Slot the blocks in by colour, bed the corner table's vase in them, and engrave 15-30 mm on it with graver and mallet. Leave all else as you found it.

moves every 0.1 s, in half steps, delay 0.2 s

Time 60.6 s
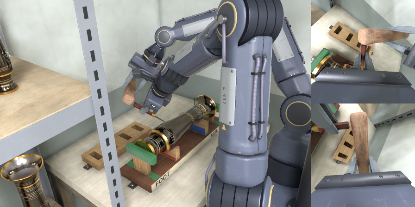C530 R467622484439579490421439505034e578555479 L479628460453576545530466589012e537539376

R610590491514480458500
R538522499504496491500
R396404508486520542500 L506498499
R473478499497502507500
R610592489514480458500
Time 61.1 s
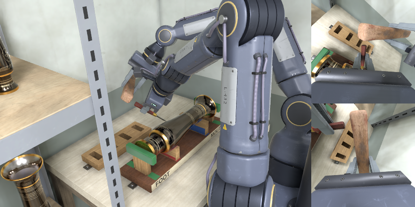C530 R462617485432573491426433510034e578556480 L480628460453576544530467589012e536539376

R536520497505496493500 L504496499500502500500
R395404506488518541500
R473478499497502507500
R612594490514480457500
R538522499504496491500 L506498499502500500500
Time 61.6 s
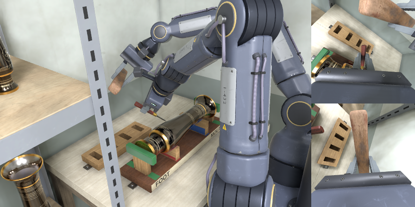C530 R455612485427568491432428513034e575557480 L480628461454577544531467589012e536539376

R397404506488518541500
R471474500498504509500 L500500498500500498500
R612592490514482458500
R536522499504496491500
R393402507486518542500
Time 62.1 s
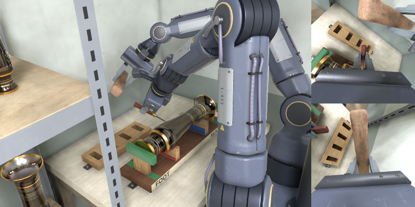C530 R463619485435576491424436508034e575557480 L480629461455577545530466589012e535539376

R469476498498502509500
R616596489514480457500
R536520499504496491500
R400406508488518541500
R469476498498504509500e487502496 L498500498
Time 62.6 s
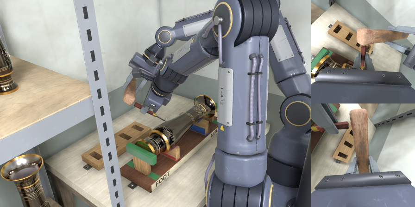C530 R469624485440580490420441505034e579556480 L480628461455577545530466589012e535539376

R610594489514480457500e524484489 L500500498500502498500
R556542493510486469500e495496493
R414430501498504509500e436520496
R392418499495508517500e434522497 L498500498
R455466497e473510497
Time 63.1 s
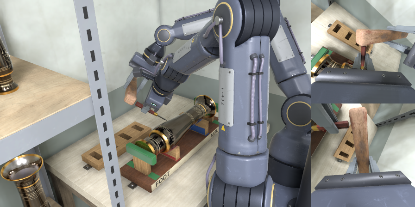C530 R464619485440579490420440505034e577556479 L481628461455577545530466589012e534539376

R498492498499502504500e498502500
hold
hold
hold
hold
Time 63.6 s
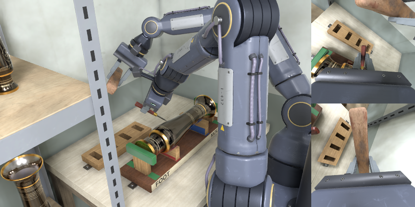C530 R454612485434575490424435509034e569559479 L480628461455577545531466589012e534539376

R496456503504510530500 L505494495506500511500
R511436506507514547500 L511488492512500520500
R602530500516496499500 L515486491511500516500
R657624498521480451500 L507494495
R535532499504496489500
R400404501485516540500
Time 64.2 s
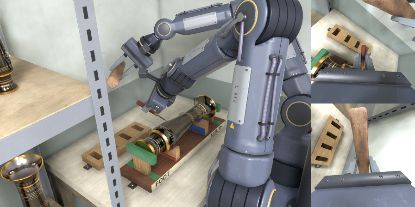C530 R461610486425566497434425507034e581553478 L482626460448569550534463587012e546540376

R471470496498502509500
R603594494516484458500 L502500498
R533522500504496491500
R402398501486516542500 L504498499
R471472498498502509500
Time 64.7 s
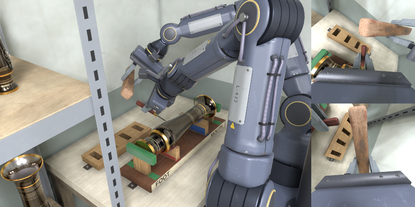C530 R470619486434575497425434500034e584553477 L481627460448570550534463587012e546540377

R601596494514484458500
R533524500502496491500
R406400500486516542500 L506498499
R475474499499502506500 L500500498
R601594494514484458500e522486489
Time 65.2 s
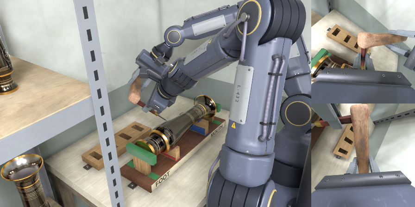C530 R469617486431572497428431503034e584553478 L482626460448569550534463587012e546540377

R535526499504496491500e509494496
R402396499486516543500
R475474497497502507500 L500500498
R601596494514484458500
R533524500504496491500
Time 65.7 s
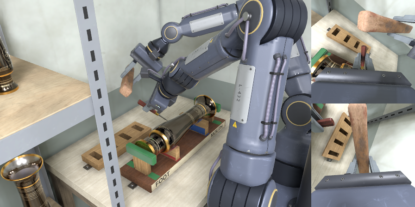C530 R461609487424565498435424508034e581553478 L482626461448569550534463587012e546540377

R402398501486516542500 L504498497500500498500
R475474497497502507500
R605598494514484457500 L500498498
R533522500503496493500 L506496499
R404400501486514542500
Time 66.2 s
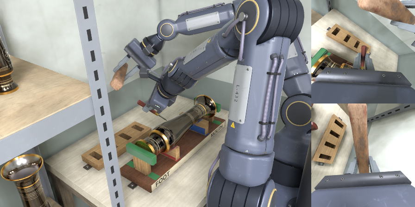C530 R462611486426568497432427506033e582553478 L482627460449570549533463587012e545540377

R473472499498502509500 L498500498
R603598494516484456500
R535524499504496491500
R402398501486516542500
R475476499497502507500
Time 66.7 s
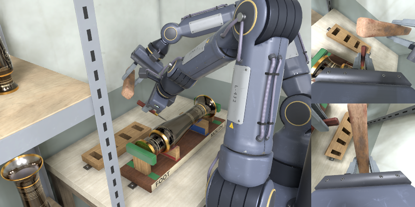C530 R471619487434575497425434501033e584553478 L482627461449570549533463587012e544540377

R601596494514484458500
R535524499504496491500
R402398501486516542500 L504496499
R475476497497502507500e487500496
R603598494516484458500 L500500498
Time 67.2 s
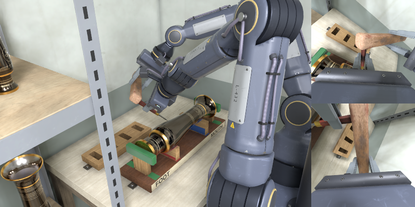C530 R470617487431572497428431503034e585553478 L483626461449570549533463587012e544540377

R534524497504496491500 L506498499500502500500
R402396501484516542500
R473474497497502507500
R605600494516482456500
R533522500505496493500
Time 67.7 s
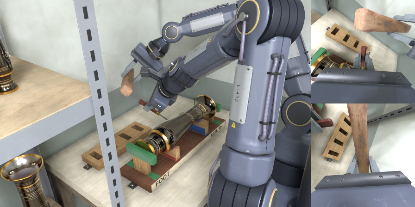C530 R462609487424565497436424508033e582553478 L483626461449570550534463587012e544540377

R404398501486516542500
R477476496497502507500
R605600496516484456500 L500500498
R535526501504496491500
R402396501486514542500
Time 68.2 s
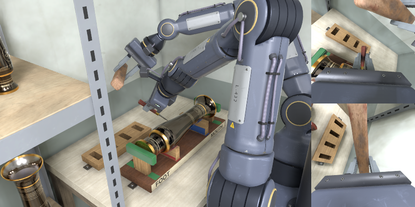C530 R462610487426567497433426506033e582553478 L482627461449571550534463587012e544539377

R475474497497502507500
R603598494514484458500
R535524499504496491500
R406400500486516542500
R473474497498502509500 L500500498498500498500
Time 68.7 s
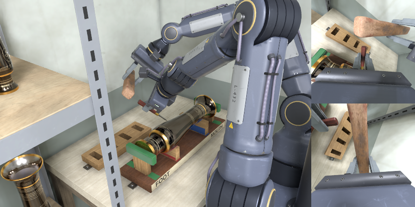C530 R471618487433574497426433501033e585553478 L482627461449570550534463587012e544540377

R601596494514484458500
R533522500504496491500
R406400500485514540500
R471472498498502509500
R601598494516484456500e520488488
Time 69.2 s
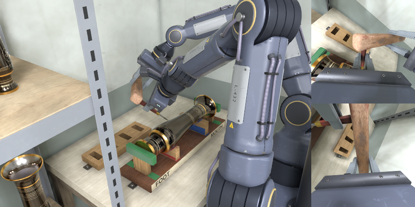C530 R470617488431572497428431503033e585553478 L483626462449571549533463587012e544540377

R548544497511490471500 L504496499
R415422494496504511500
R397412494493506518500
R458464494
hold
